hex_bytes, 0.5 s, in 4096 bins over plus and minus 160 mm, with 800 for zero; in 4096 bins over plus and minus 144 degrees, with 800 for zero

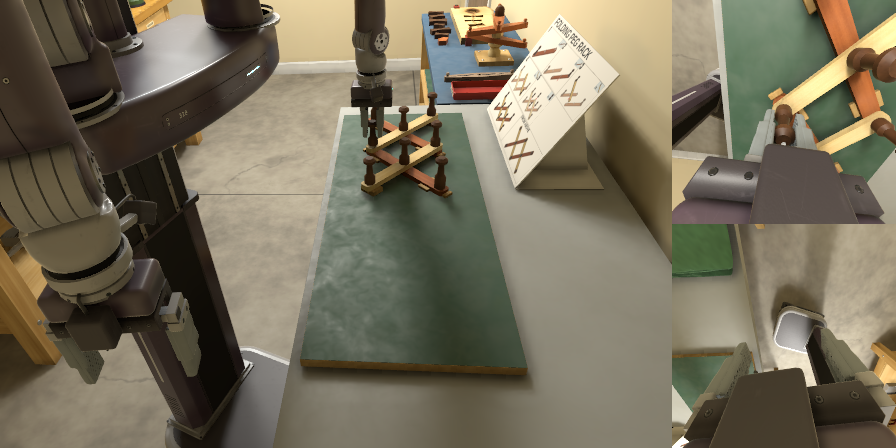R -230 405 303, 0 100 0, -100 0 -4, 94. L 55 548 1070, 0 100 0, 99 0 -12, 26. Base. Camera 633, -4 61 79, 100 7 0

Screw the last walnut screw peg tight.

8008008008008008000008068098027FF7FCB63FFF800800800
